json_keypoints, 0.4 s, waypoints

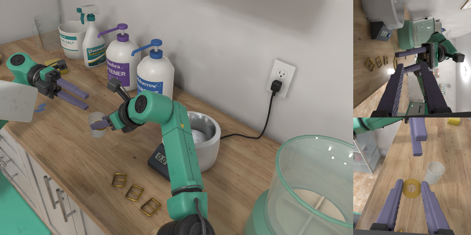R 417 180 154, -9 78 -62, 99 10 -1, 32. L 415 249 194, 25 -96 -16, 4 -15 99, 29. Camera 58 -377 692, 61 49 -62, 67 -74 7
{"right": {"points": [427.9, 86.5, 228.3, 391.5, 177.7, 154.6, 443.0, 183.1, 154.1]}, "left": {"points": [385.0, 363.7, 212.4, 416.1, 245.4, 217.9, 414.0, 252.7, 169.5]}}

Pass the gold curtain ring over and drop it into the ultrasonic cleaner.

{"right": {"points": [460.3, 79.9, 262.4, 414.8, 169.7, 193.8, 455.5, 180.5, 193.9]}, "left": {"points": [389.5, 347.0, 209.5, 420.7, 228.8, 215.3, 418.7, 236.0, 166.8]}}
